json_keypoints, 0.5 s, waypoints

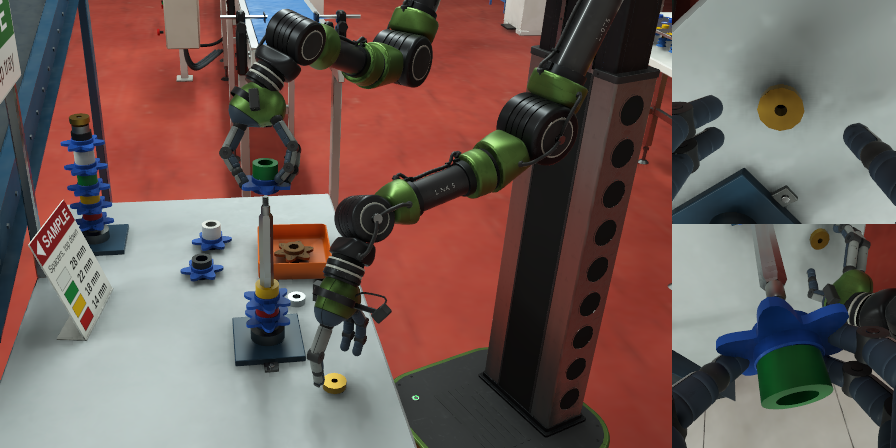R 672 95 317, 17 54 -82, -89 45 12, 45, tips 0 -31 145, 12 35 147, -12 26 145. L 625 264 59, 0 0 -100, 87 50 0, 80, tips 0 49 145, 12 -48 147, -12 -48 147. Base. Camera 1108 1103 809, -44 -77 -46, -88 48 3
{"right": {"points": [651.4, 29.8, 415.8, 700.2, 80.6, 313.4, 642.9, 109.7, 321.0], "thumb": [0.0, -31.1, 144.5], "index": [11.5, 35.0, 146.6], "middle": [-11.5, 26.4, 145.0]}, "left": {"points": [624.8, 263.4, 179.4, 668.4, 288.5, 59.6, 581.8, 238.9, 59.3], "thumb": [0.0, 49.0, 145.3], "index": [11.5, -47.9, 146.8], "middle": [-11.5, -47.8, 146.6]}, "base": [0.0, 0.0, 0.000]}

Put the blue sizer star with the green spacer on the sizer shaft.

{"right": {"points": [655.4, 29.7, 301.0, 693.8, 82.0, 197.0, 649.4, 103.8, 203.5], "thumb": [0.0, -15.6, 140.7], "index": [11.5, 16.2, 142.6], "middle": [-11.5, 17.9, 143.2]}, "left": {"points": [624.8, 263.5, 179.4, 668.5, 288.7, 59.6, 581.7, 238.9, 59.2], "thumb": [0.0, 49.4, 145.1], "index": [11.5, -48.3, 146.8]}, "base": [0.2, -0.2, 0.000]}
